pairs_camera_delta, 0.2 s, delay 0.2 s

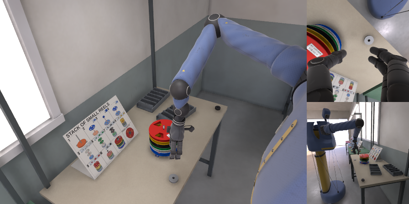R 101 249 1157, -10 83 55, 6 55 -83, 65, tips 0 -44 177, 15 43 178, -15 43 178. Base. Camera 1040, -4 -81 -58

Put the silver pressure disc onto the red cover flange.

position x=+17 y=+89 z=-5 rotation rx=+1.5 ry=+0.7 rz=-8.2 grip=+1 thumb thumb_x=+0 thumb_y=+0 thumb_z=+0 index index_x=+0 index_y=+0 index_z=+0 middle middle_x=+0 middle_y=+0 middle_z=+0 | base forward=+0 left=+0 turn_left=+0.0
